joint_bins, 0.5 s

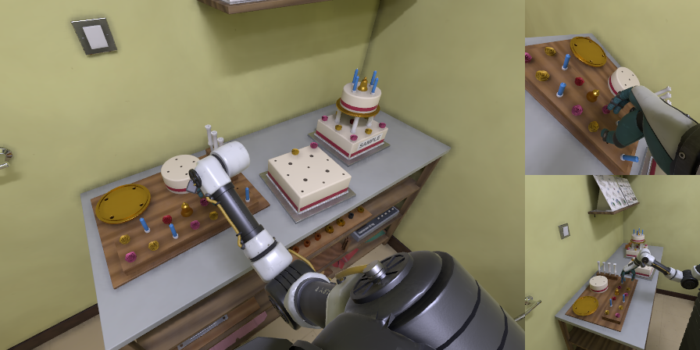R joints 22 9 99 13 -84 -5, 538 -258 143, 0 0 -100, 99 13 0, 39, tips 15 19 124, 24 74 126, 6 74 125, -10 40 66, -21 39 60. Torso joints 451. Base. Head -41 44. Camera 50 -46 718, 54 -48 -69, -66 -76 0

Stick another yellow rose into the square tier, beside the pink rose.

128 125 130 124 126 128 106 128 128 128 128 128 128 128 128 128 128 128 128 128 128 128 128 128 131 128 128 128
